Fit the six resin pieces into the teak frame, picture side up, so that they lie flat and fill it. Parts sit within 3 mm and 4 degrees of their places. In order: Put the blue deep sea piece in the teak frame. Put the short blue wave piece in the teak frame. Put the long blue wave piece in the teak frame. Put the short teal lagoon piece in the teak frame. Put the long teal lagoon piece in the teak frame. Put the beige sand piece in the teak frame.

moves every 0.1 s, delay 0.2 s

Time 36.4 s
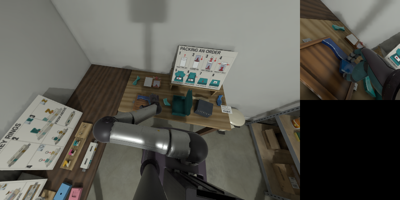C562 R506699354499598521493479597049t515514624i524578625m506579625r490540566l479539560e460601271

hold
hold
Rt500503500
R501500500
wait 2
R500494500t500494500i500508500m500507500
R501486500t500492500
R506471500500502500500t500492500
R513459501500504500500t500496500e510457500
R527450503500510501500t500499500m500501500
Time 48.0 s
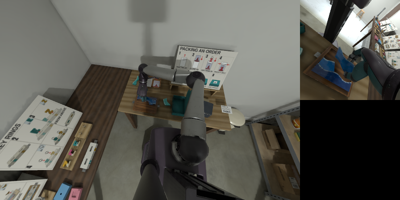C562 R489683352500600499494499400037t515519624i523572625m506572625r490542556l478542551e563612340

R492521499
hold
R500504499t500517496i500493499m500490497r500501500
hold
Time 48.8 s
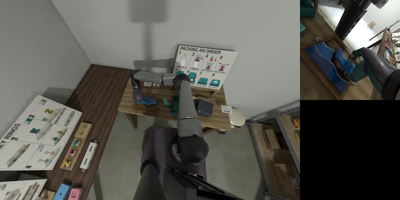C562 R481695352501600500516500401037t514519624i524571625m506572625r490543556l478542551e548618342

hold
hold
R502499498
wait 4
R502501496502500500500
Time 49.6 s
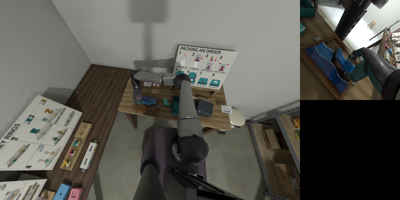C562 R482695352501600500516500401037t514519624i524571625m506572625r490543556l478542551e549618342

R502504494504501499500t502517497
R503508493505501499500
R502511494505501499500
R502512496
R502511498502501500500e502509499
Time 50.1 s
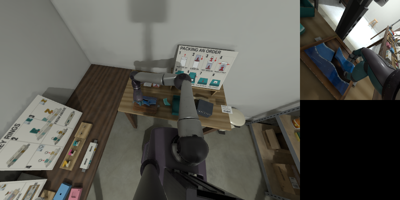C562 R482696351501600503515503401037t515519624i524571625m506572625r490543556l478542551e550617342

R501507499e501508499
R501503499
hold
hold
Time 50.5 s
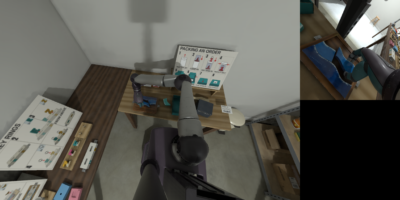C562 R483700350502600506515506401037t515519624i524572625m506572625r490543556l478542551e551619342

hold
Rt501509499i499496500m500495499
R500500500t500501500i500500501m500499500
Rt500498500i500502500m500502500
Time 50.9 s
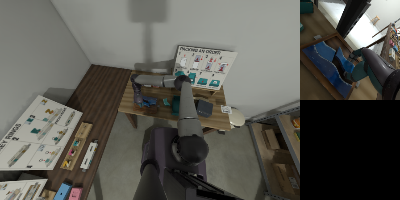C562 R482701350502600506514506401037t515519624i524571625m506571625r490543556l478542551e551620342

R501498500501500500500t500496500i500504500m500504500
R501495498505500502500
R502492497509499504500
R501493497510497504500t500501500i500502500m500502500r500498504l500499501
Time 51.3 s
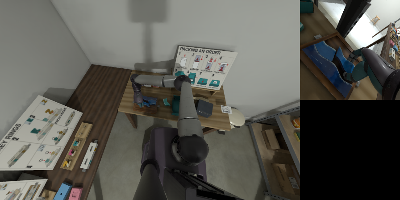C562 R482701351502600507514506401043t515516624i524574625m506574625r490543556l478542551e551620342

R501494499509495504500m500502500r500499503l501498505
R501497504506495502500r500497504l500499504
R501499510i500501500r500499505l500499503
R501500514l501498503
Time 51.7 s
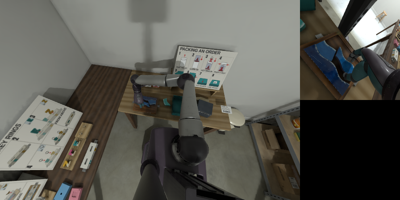C562 R482699351497599517517517403046t515516624i524577625m506577625r490542559l479540554e554617342

R501500516r500500504l501498503
R501500512
R501499507r500500502
R500499503l500501501
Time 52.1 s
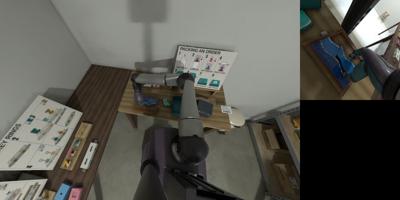C562 R482699355496598519519519404046t515516625i524577626m506577625r490540564l479538557e553616342

hold
hold
Rl500500501
hold
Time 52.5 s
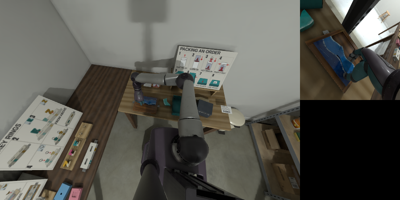C562 R482699357496598519519519404046t515516625i524578626m506577625r490540566l479539559e552616342

hold
R501493499t500495500i500505500m500505500
R501486499500501500500
R502477499500503500500t500496500i500504500e508492499
R504471499499508500500
R508467500499517500500
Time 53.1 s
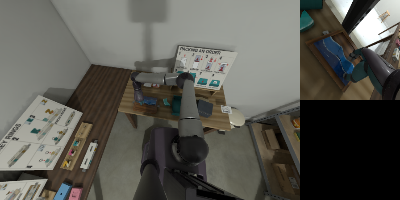C562 R482698357496598519519519404053t515513625i524581626m506581625r490540566l479539559e553615342

R512467501498527500500
R515469502496535500500
R518472502495539501500e537492492
R519476502493541502500e543497489
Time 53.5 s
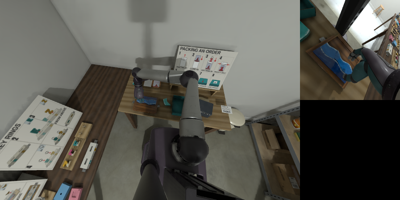C562 R484688357499598518503518402055t515512625i524582626m506582625r490540566l479539559e558610341

R519478502492541503500
R519480503492542505500
R519483502492542506500
R520484502492542508500
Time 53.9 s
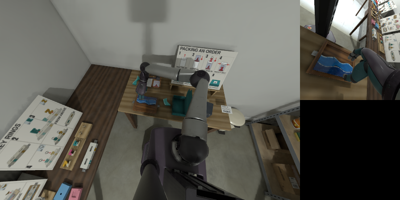C562 R489680358504599511464512407055t515511625i524582626m506582625r490540566l479539559e572607338

R521486502492542509500e555503470
R521487501493542510500e555504466
R521489501495542510500e555503461
R520490500497542510500
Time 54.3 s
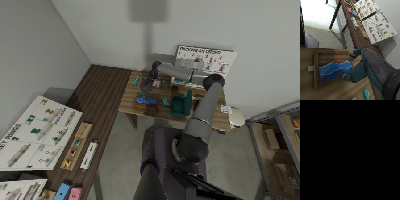C562 R496674359499600500421499439055t515511625i524582626m506582625r490540566l479539559e588607330

R520491499498542510500
R520493498499541510500
R520494498500541509500
R520496498501542507500
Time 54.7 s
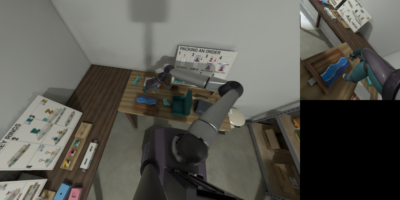C562 R502671359487599498402487484055t515511625i524582626m506582625r490540566l479539559e605606317

R519497498502542505500
R516498497502538503500
R513498496501534502500
R512499496501533502500
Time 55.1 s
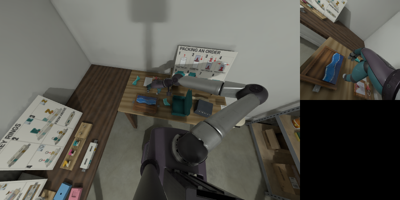C562 R508670359480598507407479530055t515511625i524582626m506582625r490540566l479539559e613592305

R514499498500536501500e404408504
R517498499500540499500e399426504
R519499501500542497500e406447502
R520501500499543496500
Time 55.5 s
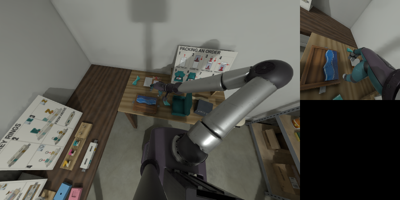C562 R512670358482597514426477564055t515511625i524582626m506582625r490540566l479539559e592559304

R520504499497543496500
R518506498496542497500
R517509497494542497500
R516512496494542498500
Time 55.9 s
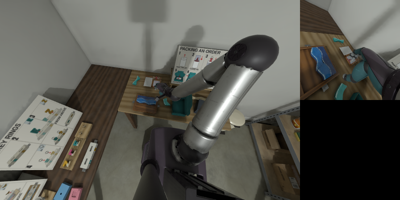C562 R519670359492598518464480591055t515511625i524582626m506582625r490540566l479539559e564544305

R515514496493542499500
R515516495494542500500e465509513
R514518495494542501500e473513516
R514520494495542501500e479517520
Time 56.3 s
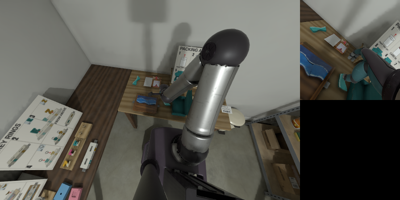C562 R526673358501599514511486598055t515511625i524582626m506582625r490540566l479539559e547542306

R514522494496542501500
R513524494497542501500
R513527495499541501500
R512530495500540500500
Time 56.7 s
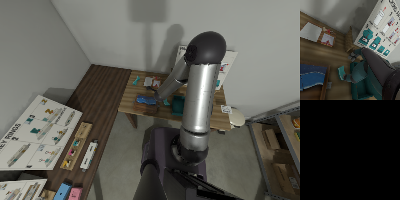C562 R531679357505600507556491582055t515511625i524582626m506582625r490540566l479539559e539547312

R511533495500536499500
R509532496500529499500
R506528497500519499500
R504521498
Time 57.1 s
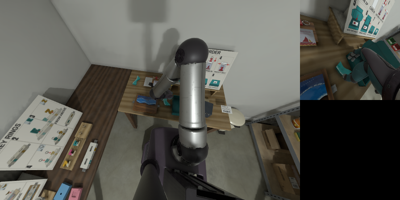C562 R535687356507600505585492553055t515511625i524582626m506582625r490540566l479539559e535557321

R502512498
R501505498500501500500
hold
hold
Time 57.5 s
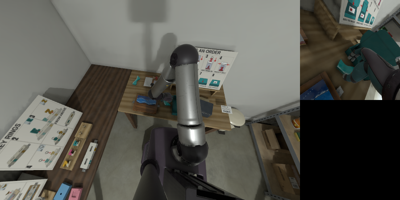C562 R537696355509600503594491533055t515511625i524582626m506582625r490540566l479539559e534565327

R501506499t500505500i500496500m500497500
R501512499500501500500t500506500i500495500m500495500
R501517499i500495500
R501517499500501501500t500505500i500495500m500495500
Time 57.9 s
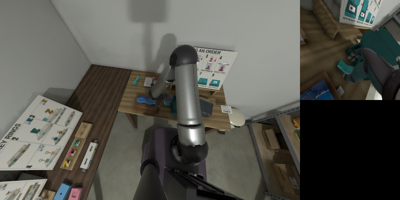C562 R537698355509600503594491533052t515513625i524580626m506581625r490540566l479539559e533565327

R501515498t500504500i500495500m500495500
R501510499t500504500i500494500m500495500
R501506499t500504500i500494500m500495500
Rt500504500i500494500m500495500
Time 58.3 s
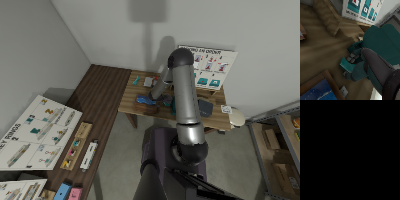C562 R537703355508600502595492532040t515519625i524574626m506574625r490540566l479539559e532570330

Rt500504500i500494500m500495500
Rt500505500i500494500m500495500
Rt500502500i500498500m500499500
Rt501509498i499497499m500498499r500500499l500500499
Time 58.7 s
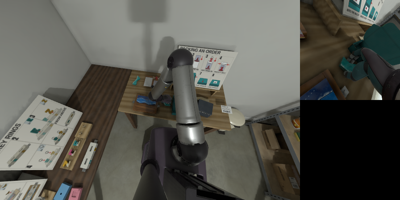C562 R537704355508600502595492532032t515521625i524568626m506569625r490540566l479539559e532571331

R501498499t502516496i499494498m500495498r500500497l500500497
R501492499t502520495i499492497m499493497l501500497
R499482498500499499500i499491497r500500497
R494471498500497499500i499490497m499491497r500500497l501501497
R483465496500492500500
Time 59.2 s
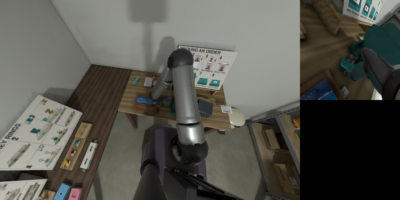C562 R537704355507600502595492532030t515523624i524567626m507569625r490540564l479539558e533571330

R467465493500484500500i499490498r500500497
R452470489500477500500r499500497l500500498
R441477485500472500500
R437483482500470500500
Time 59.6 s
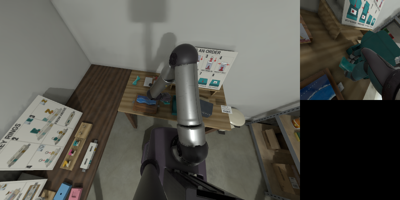C562 R532694354508600503592492539029t515523624i524567625m506568625r491540560l479540554e532562325

R435488482500469500500r500501498l500501499
R435493482500468500500
R434496483500467500500
R435499485500467500500r500501499l500501499
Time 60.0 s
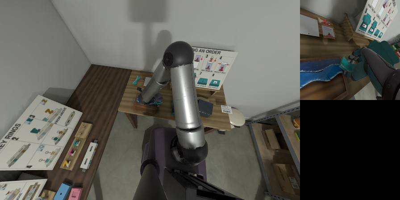C562 R512687349507600505574491567029t515523624i524567626m506568625r490540558l479540552e524557319

R437502486500467501500
R444508489500470501500
R455516491500474501500t501518496r500502499
R469520494500481500500
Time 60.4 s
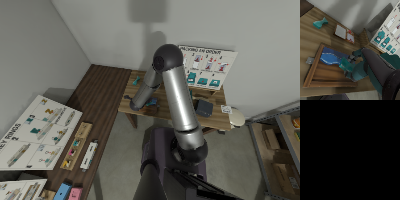C562 R490687345505600507544491589029t515523624i524567626m506568625r490541557l478541551e516558316

R483521497
R493516498
hold
R501503499
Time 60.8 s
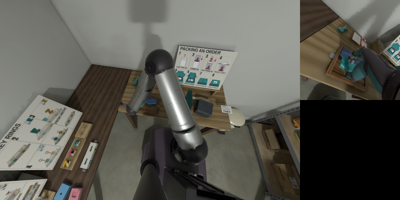C562 R478692343503600508521492597029t514523624i524567626m506568625r490543556l478542551e509563318

hold
hold
hold
hold
